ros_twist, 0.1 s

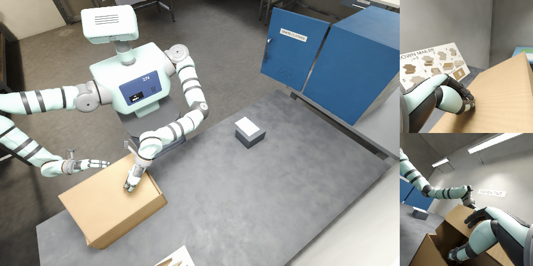R 294 -303 196, 23 72 -66, 61 42 67, 59, tips 13 3 105, 18 76 105, 3 74 105. L 437 -253 209, -33 -53 -78, -85 53 0, 0, tips 13 -35 104, 18 -46 105, 3 -46 105. Base. Camera 884 -138 925, -54 28 -79, 54 84 -7

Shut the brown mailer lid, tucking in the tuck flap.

right_twist: {linear: {x: -0.005, y: -0.001, z: -0.044}, angular: {x: 0.00, y: 0.00, z: 0.00}}
right_gripper: {position: 0.061}
right_thumb: {thumb_x: 0.000, thumb_y: 0.000, thumb_z: 0.000}
right_index: {index_x: 0.000, index_y: 0.000, index_z: 0.000}
right_middle: {middle_x: 0.000, middle_y: 0.000, middle_z: 0.000}
left_twist: {linear: {x: -0.012, y: -0.004, z: -0.018}, angular: {x: 0.00, y: 0.00, z: 0.00}}
left_gripper: {position: 0.006}
left_thumb: {thumb_x: 0.000, thumb_y: 0.000, thumb_z: 0.000}
left_index: {index_x: 0.000, index_y: 0.000, index_z: 0.000}
left_middle: {middle_x: 0.000, middle_y: 0.000, middle_z: 0.000}
cmd_vel: {linear: {x: 0.000, y: 0.000}, angular: {z: 0.00}}
